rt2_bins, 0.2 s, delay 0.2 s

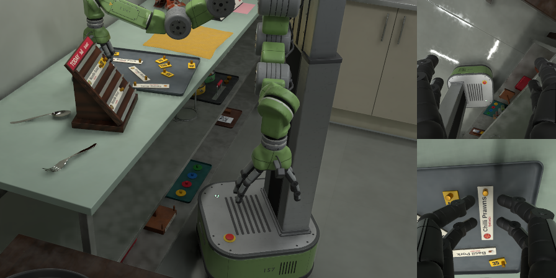R 596 -268 61, -1 0 -100, 92 -40 -1, 29, tips 19 -22 146, 18 23 147, -18 23 146, -18 -22 146. L 186 583 90, 0 0 -100, 100 -8 0, 126, tips 18 74 147, 18 -74 147, -18 -74 147, -18 74 147. Base. Camera 549 1551 927, -17 -81 -56, -98 18 4

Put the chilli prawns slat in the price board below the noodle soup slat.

0 128 128 126 128 128 128 201 128 130 128 128 125 128 128 127 128 128 130 128 128 128 128 128 128 128 0 128 128 128 128 128 128 128 128 128 128 128 128 128 128 128
